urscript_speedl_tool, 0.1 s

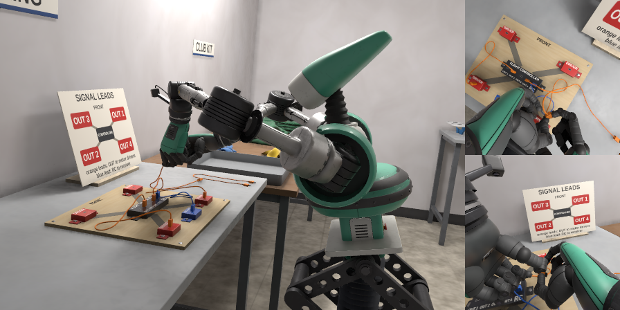R -141 297 1384, -53 70 -48, -75 -11 65, 3, tips 18 34 106, 20 57 108, 7 45 63, -10 43 56, -22 42 51. L -130 283 1373, 33 69 65, 49 -71 50, 12, tips 17 -28 107, 17 -66 108, 6 -43 74, -10 -40 66, -21 -39 60. Base. Camera 419, 1 19 98, 100 -8 0

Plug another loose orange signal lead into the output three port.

speedl(in_tool([0.000, 0.000, 0.000, 0.00, 0.00, 0.00]), a=5) # right
rq_move(255) # right
set_thumb([0.000, 0.000, 0.000]) # right
set_index([0.000, 0.000, 0.000]) # right
set_middle([0.000, 0.000, 0.000]) # right
set_ring([0.000, 0.000, 0.000]) # right
set_little([0.000, 0.000, 0.000]) # right
speedl(in_tool([0.020, 0.002, 0.031, 0.00, 0.00, 0.00]), a=5) # left
rq_move(224) # left
set_thumb([0.000, 0.000, 0.000]) # left
set_index([0.000, 0.000, 0.000]) # left
set_middle([0.000, 0.000, 0.000]) # left
set_ring([0.000, 0.000, 0.000]) # left
set_little([0.000, 0.000, 0.000]) # left
set_base([0.000, 0.000, 0.00])
